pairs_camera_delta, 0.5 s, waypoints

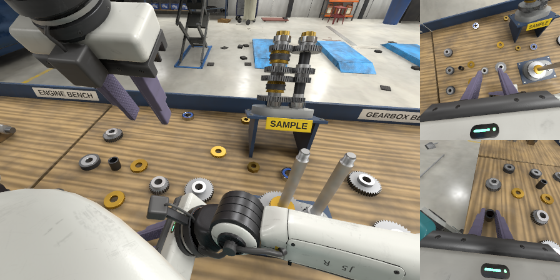R -149 214 406, -72 42 56, 21 -63 75, 29. L -101 -45 331, 10 39 91, 98 14 -17, 47. Base. Head 40 40. Camera 455, 0 -76 -64

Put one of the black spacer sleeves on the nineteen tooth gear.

R: position x=+20 y=-12 z=-15 rotation rx=+0.0 ry=+0.1 rz=+0.0 grip=-29 | L: position x=+0 y=+0 z=+0 rotation rx=+0.1 ry=+0.0 rz=+0.0 | base forward=+0 left=+0 turn_left=+0.0
